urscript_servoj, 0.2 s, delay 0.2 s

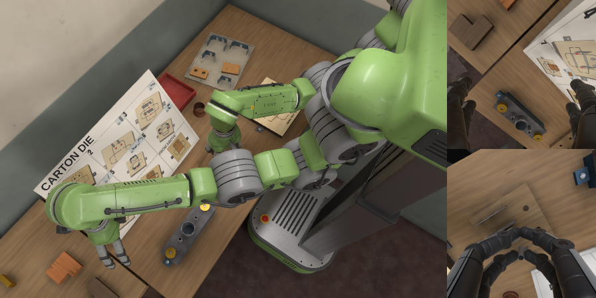R joints -59 7 52 52 125 142 116, 332 220 78, 0 1 -100, 38 92 1, 0, tips 18 -8 146, 18 5 147, -18 10 147, -18 -12 147. L joints 50 10 79 21 124 143 -151, 402 581 164, 0 0 -100, 71 -71 0, 126, tips 18 74 147, 18 -74 147, -18 -74 147, -18 74 147. Torso joints 792. Base. Camera 95 561 979, 25 -35 -90, -82 -57 0
servoj([-1.0254, 0.1229, 0.9072, 0.9049, 2.1748, 2.4823, 2.0179]) # right
rq_move(255) # right
set_thumb([0.018, -0.008, 0.146]) # right
set_index([0.018, 0.005, 0.147]) # right
set_middle([-0.018, 0.010, 0.147]) # right
set_ring([-0.018, -0.012, 0.147]) # right
servoj([0.8711, 0.1784, 1.3741, 0.3737, 2.1595, 2.4950, -2.6372]) # left
rq_move(0) # left
set_thumb([0.018, 0.074, 0.147]) # left
set_index([0.018, -0.074, 0.147]) # left
set_middle([-0.018, -0.074, 0.147]) # left
set_ring([-0.018, 0.074, 0.147]) # left
set_torso([0.792])
set_base([0.000, 0.000, 0.0000])

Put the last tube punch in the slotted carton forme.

servoj([-0.9051, -0.2447, 1.1610, 1.0681, 2.0676, 2.6149, 1.7924]) # right
set_thumb([0.018, -0.005, 0.145]) # right
set_index([0.018, 0.000, 0.144]) # right
set_middle([-0.018, 0.004, 0.145]) # right
set_ring([-0.018, -0.007, 0.145]) # right
servoj([0.8721, 0.1811, 1.3698, 0.3743, 2.1613, 2.4923, -2.6362]) # left
set_base([0.000, 0.000, -0.0001])
